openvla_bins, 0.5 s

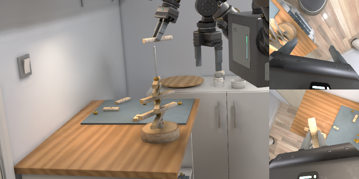R 89 -211 1638, -39 92 5, -37 -20 91, 24. L 261 -86 1457, 8 97 24, 42 19 -89, 110. Base. Camera 611, -8 -97 -24

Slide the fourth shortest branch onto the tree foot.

117 143 113 130 128 130 0 128 128 128 128 128 128 255 128 128 128
